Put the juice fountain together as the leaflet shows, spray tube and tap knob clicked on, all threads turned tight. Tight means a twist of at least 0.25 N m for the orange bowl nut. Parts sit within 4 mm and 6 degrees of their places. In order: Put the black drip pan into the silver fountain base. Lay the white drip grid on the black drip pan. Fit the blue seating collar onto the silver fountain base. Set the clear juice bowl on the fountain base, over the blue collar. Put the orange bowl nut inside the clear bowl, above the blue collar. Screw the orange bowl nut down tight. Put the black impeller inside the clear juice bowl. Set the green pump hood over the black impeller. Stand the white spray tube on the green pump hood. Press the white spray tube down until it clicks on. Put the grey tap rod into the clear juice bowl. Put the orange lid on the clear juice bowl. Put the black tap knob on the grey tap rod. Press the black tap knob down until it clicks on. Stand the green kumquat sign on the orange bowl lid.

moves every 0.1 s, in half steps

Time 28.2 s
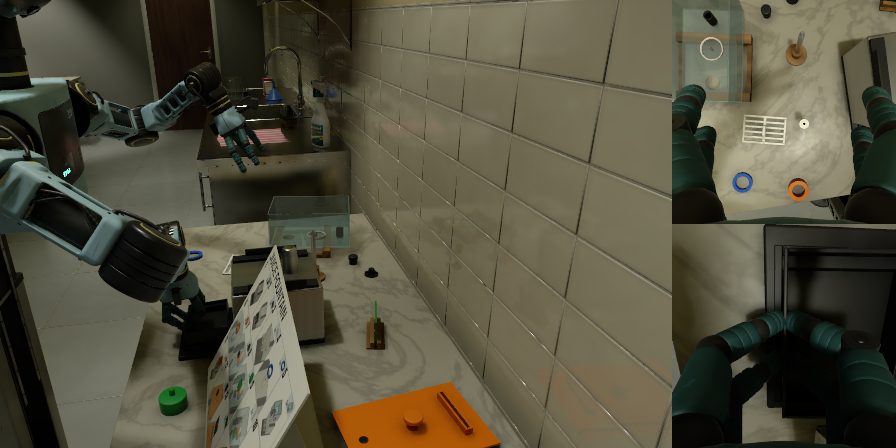C522 R415655492502598521597493522000t519495630i519507630m481506630r481494630e431579409 L445583568547588501503499400112t519566631i519434631m481434631r481566631e361569602

R502502498503500508500
R502504496505500509500
R502504496505500509500
R502506496505500509500
R504506496503500508500t500522486r500531479
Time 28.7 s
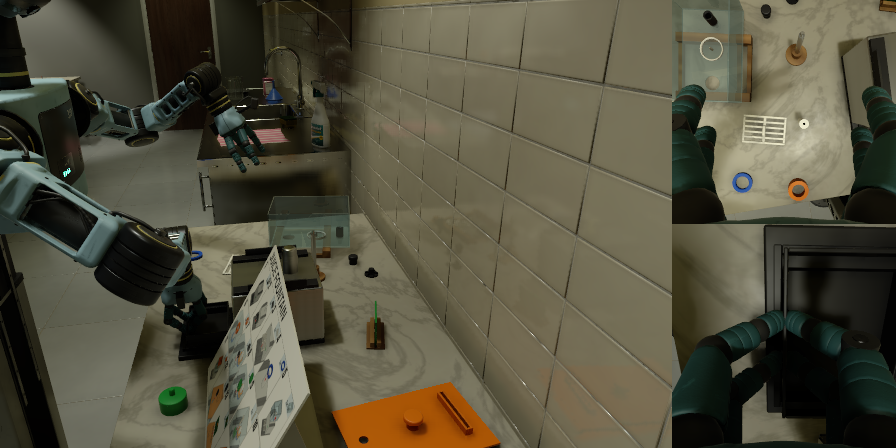C522 R416656492495597524597499522000t519495630i519507630m481506630r481494629e431578407 L445583568547588501503499400112t519566631i519434631m481434631r481566631e361569602

hold
hold
hold
R502504496502500500500
hold
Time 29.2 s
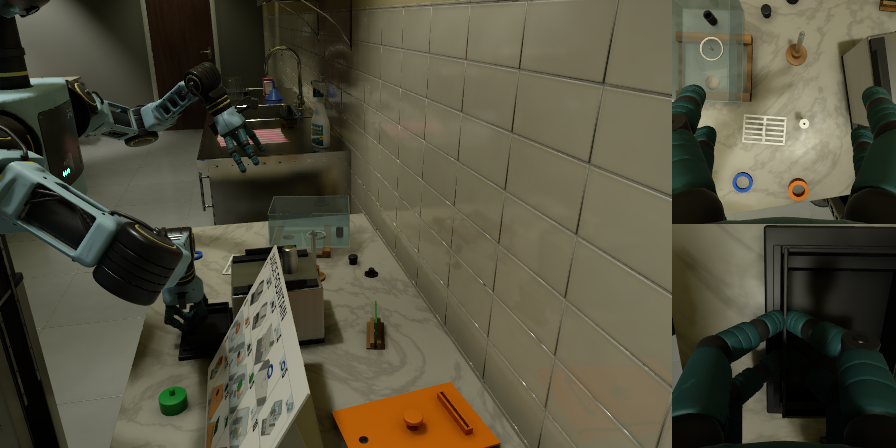C522 R416656492493597525597501522000t519495630i519507630m481506630r481494630e431578407 L445583568547588501503499400112t519566631i519434631m481434631r481566631e361569602

hold
hold
R500500498
hold
hold
R498500498
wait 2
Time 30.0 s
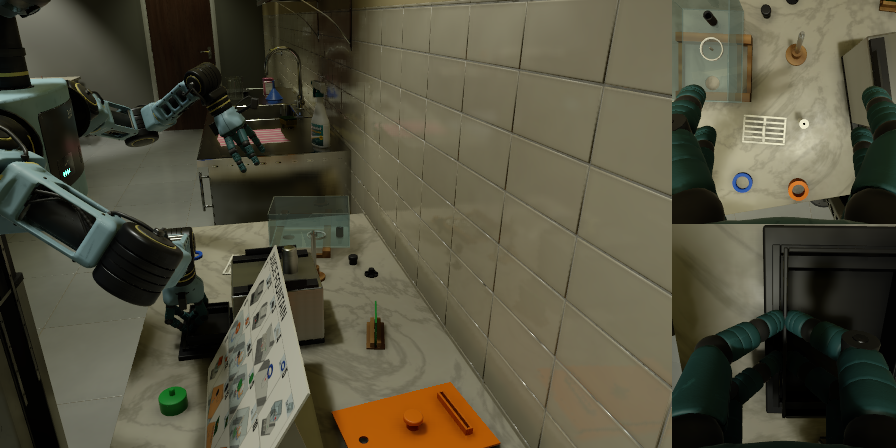C522 R416656492493597525597501522000t519495630i519507630m481506630r481494630e431578406 L445583568547588501503499400112t519566631i519434631m481434631r481566631e361569602

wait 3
Rt500521486i500466473
Rm500468476r500530479
Rt500520486i500467473m500469476r500529479
Rt500517490i500472480m500474482r500524485
Rt500506497i500489494m500490495r500509495
